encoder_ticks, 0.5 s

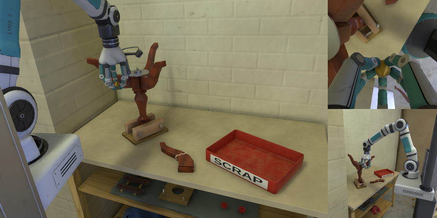R joints 10 15 109 2 55 -146, 544 -76 282, 2 3 -100, -70 71 0, 23, tips 0 -19 145, 19 -6 146, 12 17 145, -11 15 146, -18 -6 145. Torso joints 673. Base. Camera -384 -452 626, 89 19 -42, 17 -98 -8
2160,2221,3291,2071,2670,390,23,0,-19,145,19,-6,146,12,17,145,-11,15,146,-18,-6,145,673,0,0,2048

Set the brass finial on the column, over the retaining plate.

2190,2343,2987,2055,2860,199,8,0,-5,137,-7,2,130,0,-1,132,3,-4,131,3,2,132,673,0,0,2048
